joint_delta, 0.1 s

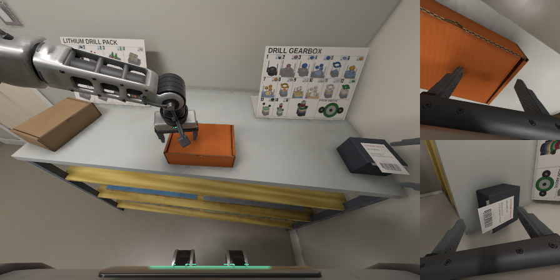R joints 96 122 -101 125 -108 56 -82, 308 -516 992, 53 -14 -84, 85 4 53, 97. L joints 104 27 -116 109 -99 72 -88, 436 109 951, 22 12 -97, -17 98 8, 97. Torso joints 450. Base. Head 0 50. Camera 116 0 1319, 64 0 -77, 0 -100 0

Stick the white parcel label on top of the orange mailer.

R542564413483420364540500 L493489493490498501500501 T501 B500500500 E500499
